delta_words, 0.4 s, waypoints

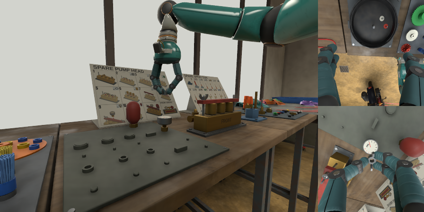R 22 -8 459, -4 100 2, -92 -4 39, 8, tips 0 -13 145, 12 12 147, -12 11 147. L -576 -60 -107, 0 100 0, 82 0 57, 126, tips 0 75 145, 12 -74 147, -12 -74 147. Base. Head -34 6. Camera 132, 0 10 99, 100 0 0

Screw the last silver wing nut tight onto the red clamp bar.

R right 139 up 17 away 55 cw 17 close 8t500504498i500496498m500497499 L right 0 tipaway 0 B500500500
